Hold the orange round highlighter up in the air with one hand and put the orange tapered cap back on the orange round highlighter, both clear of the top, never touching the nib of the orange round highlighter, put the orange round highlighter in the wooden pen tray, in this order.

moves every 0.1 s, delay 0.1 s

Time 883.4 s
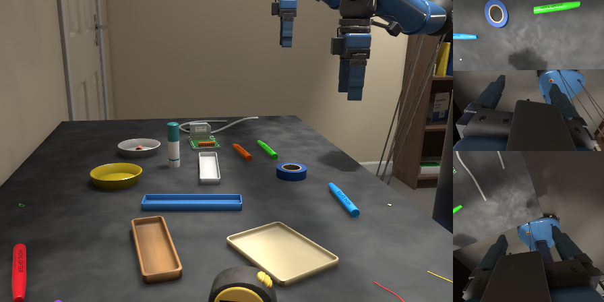C517 R542518588500600500506500600094e608482627 L565538488500600500506500600094e629496534

hold
B501502500
B504507502
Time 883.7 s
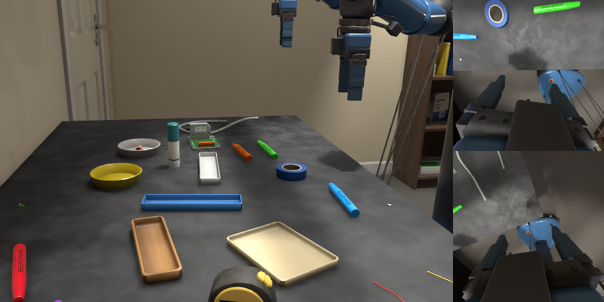C517 R542518588500600500506500600094e607482627 L565538488500600500506500600094e629496534

B507515504
B511522505
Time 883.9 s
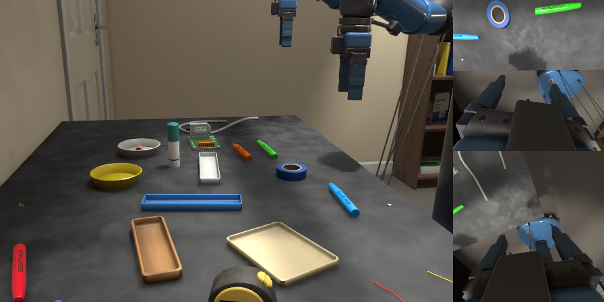C517 R541518585500600499505501600094e606482624 L565537485500600500505500600094e627496530

B515529506
B518535508
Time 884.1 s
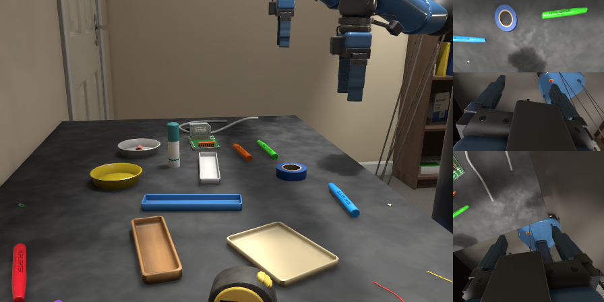C517 R537518578500600500504500600094e602483617 L562538478500600500504500600094e625496524

B521541510
B523546511
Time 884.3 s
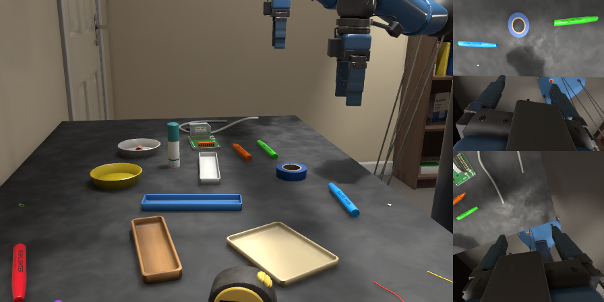C517 R532518566500600500503500600094e597482608 L559538467500600500503500600094e621496515

B525550512
B527554513
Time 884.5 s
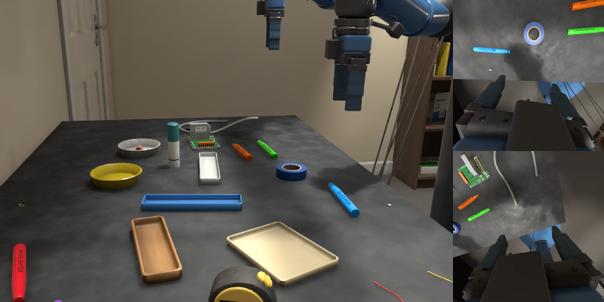C517 R526518553500600500501500600094e590482595 L555538454500600500501500600094e616496503

B529558513
B530560514
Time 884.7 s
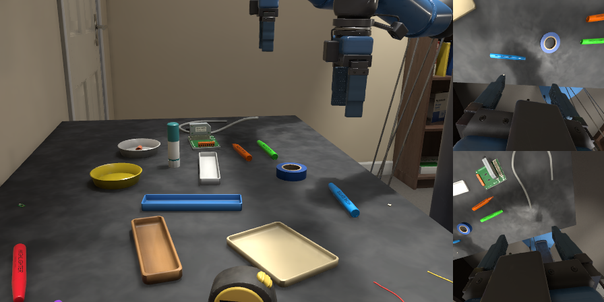C517 R520518538500600500499500600094e583482581 L551538440500600500499500600094e611496490

B531561515
B531562515
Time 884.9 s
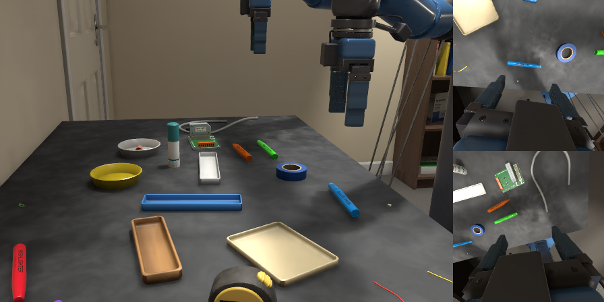C517 R514518521500600500496500600094e576482566 L547538423500600500496500600094e606496475

B531562514
B530560514
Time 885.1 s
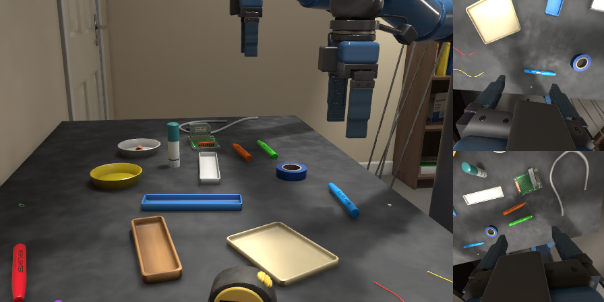C517 R508518504500600500494500600094e569482551 L543538407500600500494500600094e601496460

B529558514
B528555513
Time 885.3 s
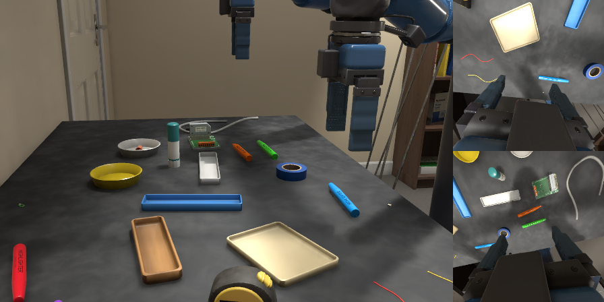C517 R503518488500600500492500600094e563482536 L540538392500600500492500600094e596496446

B526552512
B524547511
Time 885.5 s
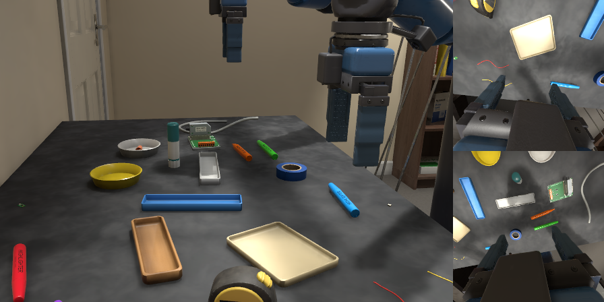C517 R498518473500600500490500600094e557482522 L537538378500600500490500600094e593496433

B521542510
R501499502 B518536508
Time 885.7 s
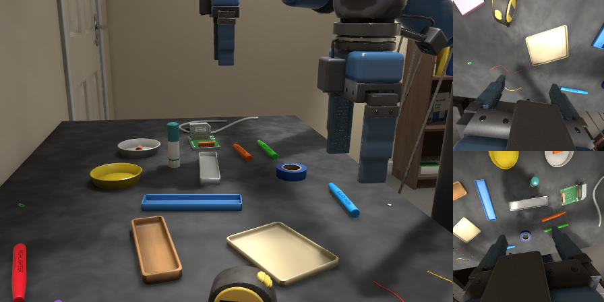C517 R495518461500600500489500599094e553482511 L535538366500600500488500599094e590496423

L501498502 B515530507
B512523506
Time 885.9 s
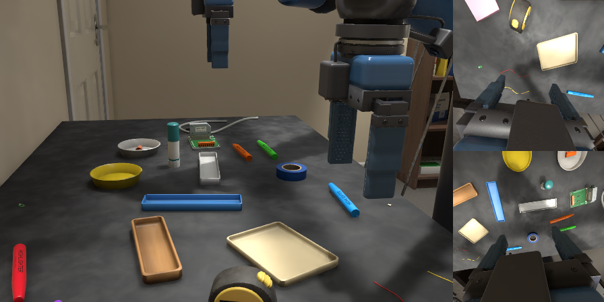C517 R492518452500600500487500599094e550482503 L534539358500600500487500599094e588496415

B509517504
B505510502
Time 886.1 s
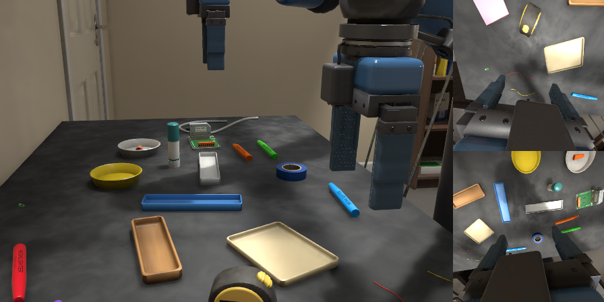C517 R491518447500600500487500599094e548482499 L533538353500600500487500599094e587495411

hold
hold
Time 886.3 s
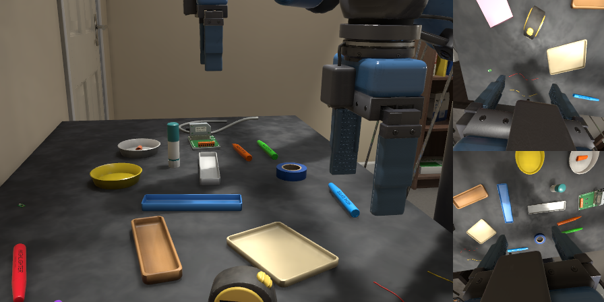C517 R491518446500600500487500599094e548482498 L533539352500600500487500599094e587496410

hold
hold
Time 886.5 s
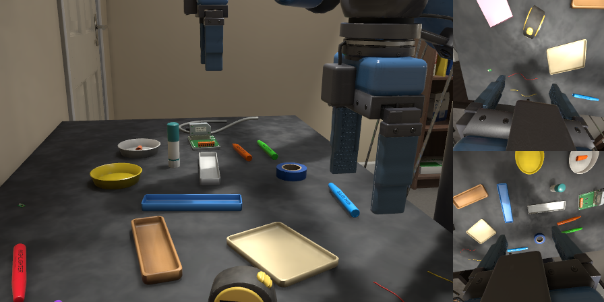C517 R491518447500600500487500599094e548482498 L533538353500600500487500599094e587496410

hold
hold
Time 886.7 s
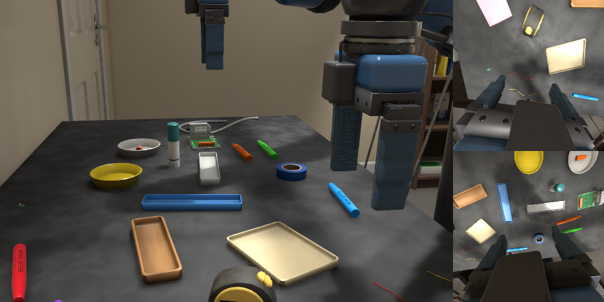C517 R491518447500600500487500599094e548482498 L533538353500600500487500599094e587496410

R497501502499502501460 L499500506500502500460
R495501506498505502460 L498500516501504500460
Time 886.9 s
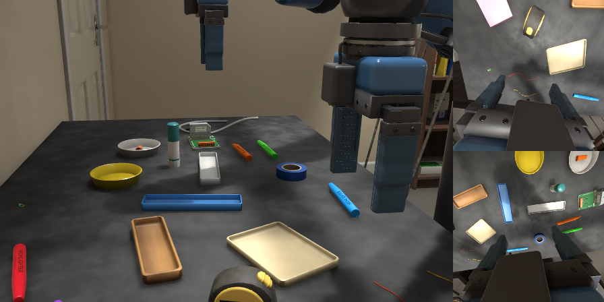C517 R490518447499600499488501599094e548483498 L533538354500600500488500599094e587496411

R491502512499510501460 L495499529501508500460
R487503517501514499500 L493499540501511501460
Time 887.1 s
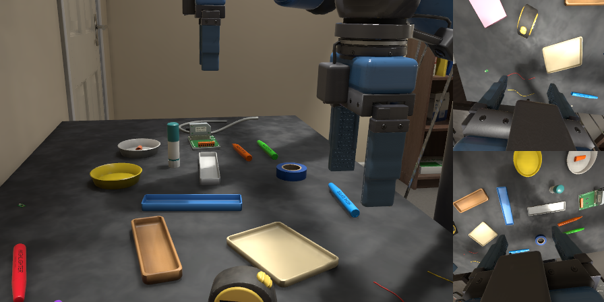C517 R489519449498600499495501600083e548483500 L532538360500600501493499600071e588496413

R484504519501516498460 L492500547502513501465
R483505520501518499468 L491501550502515501500
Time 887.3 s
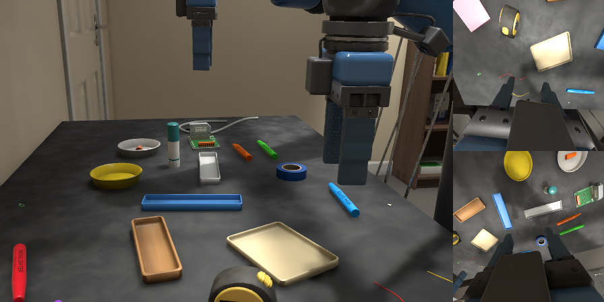C517 R485520454500600500507500600054e546483501 L530538370499600502503498600042e591497417

R482504519500518500500 L491501551502515501500
R482504519500518500500 L491500552503514501500
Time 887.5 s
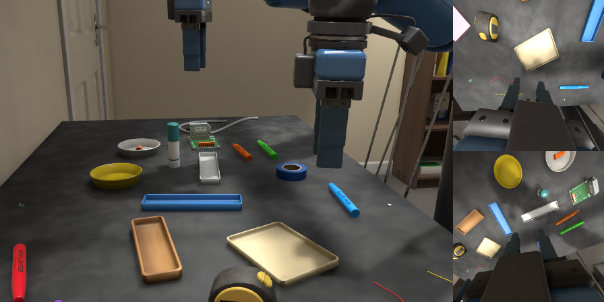C517 R481521458500600500522500598036e544482502 L528538381499600503515497599036e595497421

R483504520500518500500 L491500552503514502500
R483504521500518500500 L491500552502515502500
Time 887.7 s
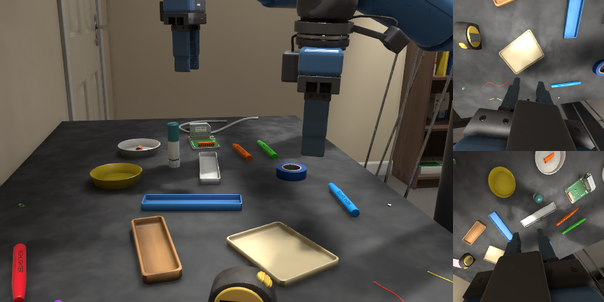C517 R477522462500600500535500594036e542482504 L526538393498600505526496597036e597498423

R483505520500518500500 L491500551502515502500
R482505520500518500500 L490500551503515502500
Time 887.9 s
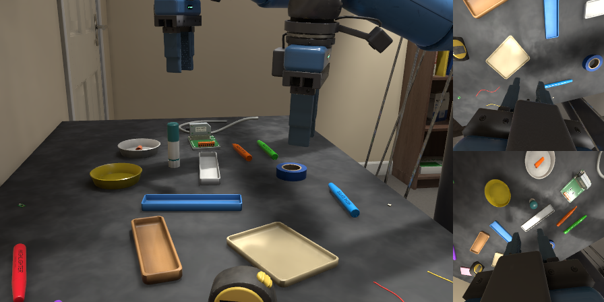C517 R473523467501600499548500588036e541481506 L524538404498600506537495593036e599498424

R482505520501518500500 L490500552503515502500
R483504520501518501500 L491500552502515502500
